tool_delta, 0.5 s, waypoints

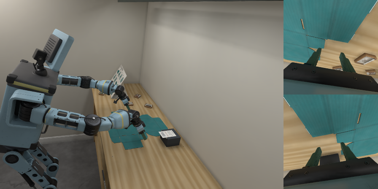R 100 845 1148, 44 89 15, -33 1 94, 63. L -37 843 1542, 42 90 15, -33 0 95, 60. Base. Camera 1754, 4 41 91, 99 -10 0

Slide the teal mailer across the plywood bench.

R493501510500499500437 L493500511500500500440
